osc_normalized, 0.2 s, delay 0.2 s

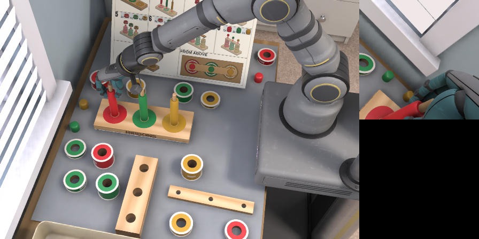R 578 23 891, 0 0 -100, 100 -8 0, 16, tips 13 25 104, 20 53 105, 5 53 104. Base. Camera 296 720 1848, 8 -56 -83, -99 -16 2

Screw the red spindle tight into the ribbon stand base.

[-0.001, 0.000, 0.005, 0.001, -0.006, -0.552, 1.00, 0.000, 0.000, 0.000, 0.000, 0.000, 0.000, 0.000, 0.000, 0.000, 0.000, 0.000, 0.000]
